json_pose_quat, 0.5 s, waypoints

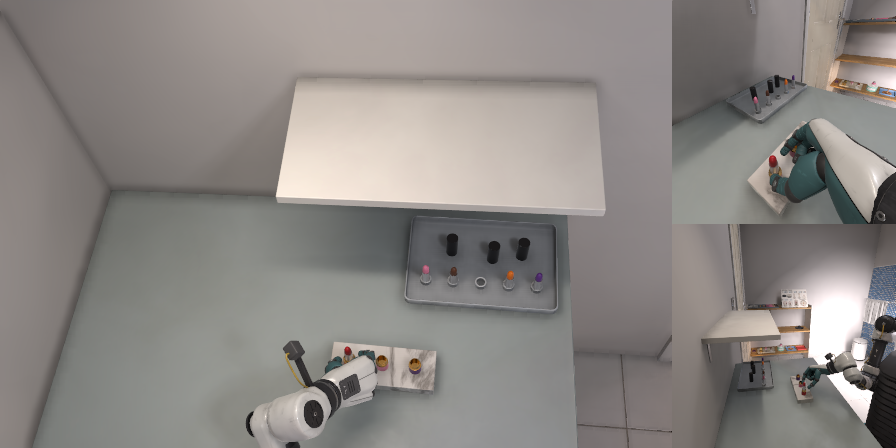R 497 -361 82, 60 -15 -78, -22 -98 1, 18, tips 15 24 124, 15 70 125, 6 43 74, -10 39 65, -21 39 59. Base. Camera -42 -217 1438, 51 -15 -85, -43 -90 -10
{"arm": {"position": [0.497, -0.361, 0.082], "rotation": [0.043, 0.939, -0.103, 0.327], "gripper": 0.018, "thumb": [0.015, 0.024, 0.124], "index": [0.015, 0.070, 0.125], "middle": [0.006, 0.043, 0.074], "ring": [-0.010, 0.039, 0.065], "little": [-0.021, 0.039, 0.059]}, "base": [0.000, 0.000, 0.000]}

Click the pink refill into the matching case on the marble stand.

{"arm": {"position": [0.500, -0.426, 0.130], "rotation": [0.049, 0.938, -0.101, 0.327], "gripper": 0.000, "thumb": [0.016, 0.040, 0.120], "index": [0.017, 0.054, 0.121], "middle": [0.006, 0.043, 0.073], "ring": [-0.010, 0.041, 0.065]}}
